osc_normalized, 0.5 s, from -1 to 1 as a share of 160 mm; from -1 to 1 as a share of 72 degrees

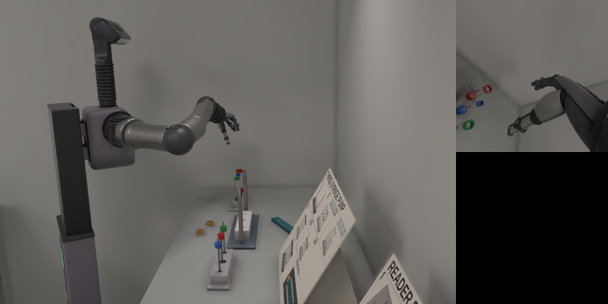R 485 -113 290, 42 5 -91, 66 67 34, 81, tips 13 -11 103, 20 89 104, 5 90 105, -9 33 56. Base. Camera -221 -1710 604, 39 90 -21, 91 -40 -4

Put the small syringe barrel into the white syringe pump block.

[0.038, 0.038, -0.129, -0.020, 0.110, 0.021, -0.52, 0.001, 0.085, 0.006, -0.001, -0.095, 0.008, 0.003, -0.086, 0.000, 0.000, 0.000, 0.000, 0.000, 0.000, 0.000]
